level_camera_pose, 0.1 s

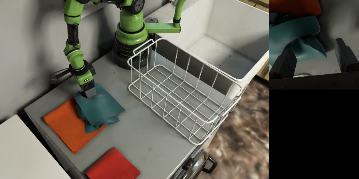R -188 705 566, 8 100 -1, -51 5 86, 74. Camera 752, 0 79 62, 100 0 0
R453676392508600499449505586074

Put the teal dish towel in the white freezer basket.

R453683391508600499449505586074
